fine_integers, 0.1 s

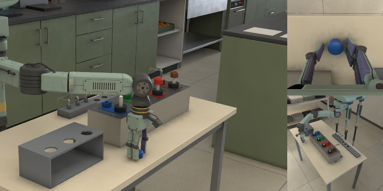R 871 101 21, 0 -1 -100, 0 -100 1, 54. Base. Camera 1716 -1182 753, -52 79 -32, 83 56 5
87122,10110,2083,31358,-15,-29,5392,0,0,0

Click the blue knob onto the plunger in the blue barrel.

87106,10085,2118,31357,-10,-21,1389,0,-4,1
